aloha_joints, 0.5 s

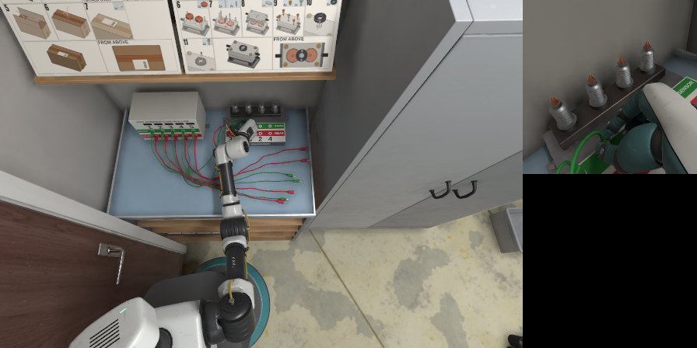R joints 49 3 57 -19 -50 85, 759 -298 980, 66 31 -69, 42 -91 0, 0, tips 15 37 125, 16 56 126, 6 44 74, -10 41 66, -21 39 60. Torso joints 354. Base. Camera 99 -282 2094, 34 -5 -94, -19 -98 -1
[0.854, 0.049, 0.988, -0.336, -0.881, 1.491, 0.00, 0.015, 0.037, 0.125, 0.016, 0.056, 0.126, 0.006, 0.044, 0.074, -0.010, 0.041, 0.066, -0.021, 0.039, 0.060, 0.354, 0.000, 0.000, 0.000]

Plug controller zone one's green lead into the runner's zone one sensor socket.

[0.850, 0.049, 0.973, -0.341, -0.864, 1.499, 0.00, 0.016, 0.049, 0.120, 0.018, 0.045, 0.122, 0.006, 0.044, 0.070, -0.010, 0.041, 0.061, -0.020, 0.040, 0.055, 0.354, 0.000, 0.000, 0.000]
